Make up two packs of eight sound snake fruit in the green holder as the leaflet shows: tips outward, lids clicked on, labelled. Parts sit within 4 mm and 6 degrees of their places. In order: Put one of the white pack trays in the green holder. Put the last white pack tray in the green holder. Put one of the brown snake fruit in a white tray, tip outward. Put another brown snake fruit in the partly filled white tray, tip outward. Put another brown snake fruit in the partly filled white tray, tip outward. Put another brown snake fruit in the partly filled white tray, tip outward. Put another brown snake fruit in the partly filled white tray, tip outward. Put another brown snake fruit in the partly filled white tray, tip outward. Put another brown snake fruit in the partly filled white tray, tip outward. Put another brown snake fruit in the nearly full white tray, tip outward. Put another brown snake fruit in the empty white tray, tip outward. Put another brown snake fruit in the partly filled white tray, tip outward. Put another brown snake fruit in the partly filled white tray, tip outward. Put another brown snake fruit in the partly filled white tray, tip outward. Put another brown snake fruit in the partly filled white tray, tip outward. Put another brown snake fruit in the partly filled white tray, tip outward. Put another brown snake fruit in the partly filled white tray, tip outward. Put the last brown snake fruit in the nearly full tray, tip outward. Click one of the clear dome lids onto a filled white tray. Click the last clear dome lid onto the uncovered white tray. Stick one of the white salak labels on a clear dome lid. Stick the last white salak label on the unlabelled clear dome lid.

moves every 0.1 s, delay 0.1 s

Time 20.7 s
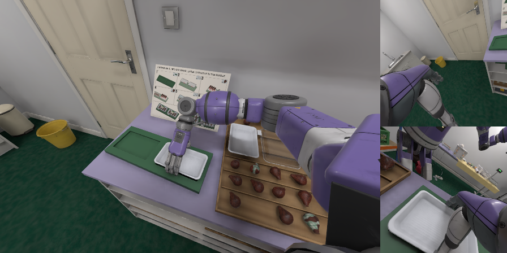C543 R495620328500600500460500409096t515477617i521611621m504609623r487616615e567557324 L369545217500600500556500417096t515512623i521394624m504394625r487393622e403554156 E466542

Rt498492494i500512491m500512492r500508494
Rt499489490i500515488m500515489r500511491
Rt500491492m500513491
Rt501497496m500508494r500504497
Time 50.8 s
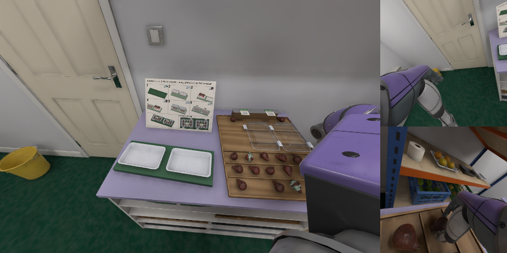C543 R653639323500600500564500423021t515522624i515572626m506544574r490541566e611538296 L366547223500600501556500417096t515512623i521394624m504394625r487393622e400558163 E466542

Rm500500497
R500496500i501489498m500500497r500500497
R499490500t500511498i501488498m500500497r500500497
R499480500m500500497
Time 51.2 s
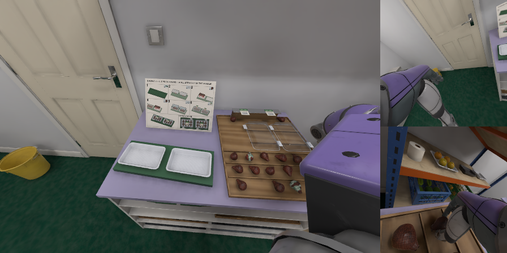C543 R653638323500600500564500423018t515524624i515571625m506544570r490541562e611537295 L366547223500600500556500417096t515512623i521394624m504394625r487393622e400558163 E466542

R499470500m500500497r500500497
R495468504500497500500
R486472513500492500500m500500497r500501497e508490484
R477482523500487500500e503496493
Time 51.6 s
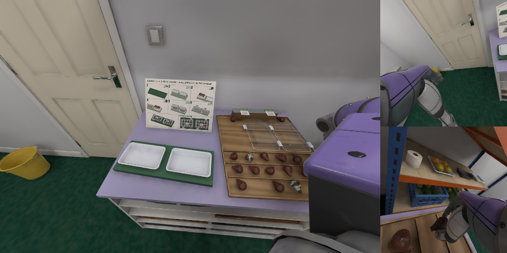C543 R651626324500600500567500425018t515524624i515570625m506544567r490541559e615531287 L366547223500600501556500417096t515512623i521394624m504394625r487393622e400558163 E466542

R469491530500483500500m500500497r500501498e499502503
R464497533500481500500
R462499533500480500500
R462499530500480500500m500501499r500501499
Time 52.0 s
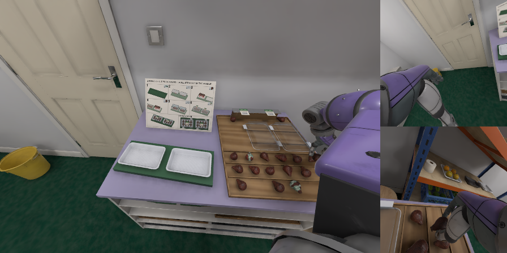C543 R638622337500600500583500444018t515524624i515570625m506544563r490542557e614532290 L366547223500600500556500417096t515512623i521394624m504394625r487393622e400558163 E466542

R462499529500481500500
R462499529500481500500
R460499528500480501500
R458499527500480501500
